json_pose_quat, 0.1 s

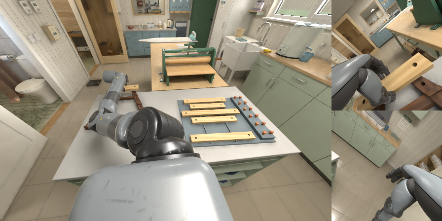R 585 -68 340, 0 0 -100, 100 0 0, 96, tips 17 -13 122, 29 106 123, 6 107 125, -18 107 121. L -180 877 94, 1 21 -98, 1 -98 -21, 40, tips 17 -19 124, 26 -75 125, 6 -75 125, -13 -42 57. Base. Head 83 45. Camera 59 82 587, 9 70 -70, 99 -12 0
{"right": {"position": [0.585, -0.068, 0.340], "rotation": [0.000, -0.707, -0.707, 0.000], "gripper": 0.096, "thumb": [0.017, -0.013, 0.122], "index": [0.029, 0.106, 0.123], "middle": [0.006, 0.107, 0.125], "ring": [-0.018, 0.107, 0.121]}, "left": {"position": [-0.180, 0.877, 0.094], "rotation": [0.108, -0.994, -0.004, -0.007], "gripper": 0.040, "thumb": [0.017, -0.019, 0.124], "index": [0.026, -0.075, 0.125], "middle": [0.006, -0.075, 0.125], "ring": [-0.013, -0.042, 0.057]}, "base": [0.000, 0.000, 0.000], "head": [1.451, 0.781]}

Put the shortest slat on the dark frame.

{"right": {"position": [0.586, -0.068, 0.339]}, "left": {"position": [-0.189, 0.881, 0.090], "rotation": [0.110, -0.994, -0.004, -0.005], "gripper": 0.025, "thumb": [0.018, -0.036, 0.120], "index": [0.025, -0.065, 0.123], "middle": [0.006, -0.067, 0.122], "ring": [-0.013, -0.041, 0.058]}}
